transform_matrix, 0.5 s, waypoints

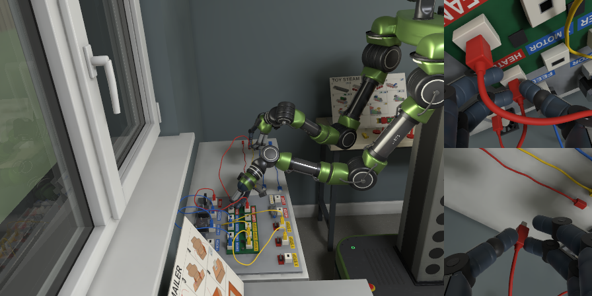R 658 -90 165, 50 -10 -86, -41 85 -34, 9, tips 0 -9 144, 12 23 147, -12 12 144. L 745 206 46, 52 3 -86, 45 84 30, 9, tips 0 10 144, 12 -23 147, -12 -10 143. Base. Camera 685 1401 877, 6 -90 -44, -100 -3 -8
right matrix: -0.764 -0.410 0.499 0.658 -0.522 0.847 -0.102 -0.090 -0.381 -0.338 -0.861 0.165; gripper: 0.009; thumb: 0.000 -0.009 0.144; index: 0.012 0.023 0.147; middle: -0.012 0.012 0.144
left matrix: -0.729 0.448 0.518 0.745 0.538 0.843 0.027 0.206 -0.424 0.298 -0.855 0.046; gripper: 0.009; thumb: 0.000 0.010 0.144; index: 0.012 -0.023 0.147; middle: -0.012 -0.010 0.143
base: 0.000 0.000 0.000

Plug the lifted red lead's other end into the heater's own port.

right matrix: -0.764 -0.410 0.498 0.658 -0.522 0.847 -0.102 -0.089 -0.380 -0.338 -0.861 0.164; gripper: 0.000; thumb: 0.000 0.009 0.136; middle: -0.012 -0.012 0.132
left matrix: -0.732 0.450 0.512 0.736 0.538 0.842 0.029 0.206 -0.418 0.297 -0.858 0.067; gripper: 0.019; thumb: 0.000 0.018 0.146; index: 0.012 -0.015 0.146; middle: -0.012 -0.018 0.148
